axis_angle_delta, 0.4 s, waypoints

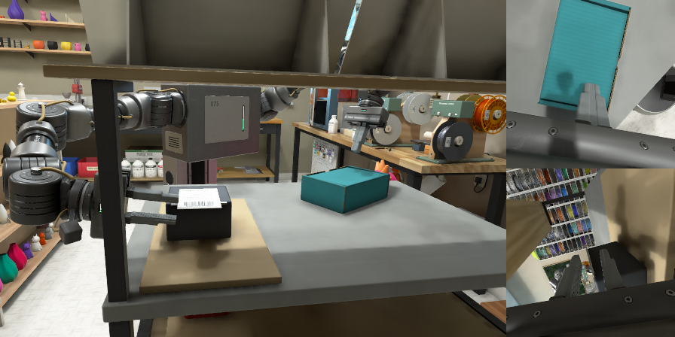R 606 -525 85, 55 82 -14, -8 -12 -99, 27. L 624 69 136, 0 -42 -91, -100 6 -3, 0. Base. Camera 1087 -806 289, -69 69 -23, 70 71 3

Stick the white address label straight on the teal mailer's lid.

right position: 0.8 1.3 0.3; rotation: -0.57 0.39 -0.73 0.1; gripper: 0.0
left position: 0.0 0.0 0.0
base: 0.0 0.0 0.0
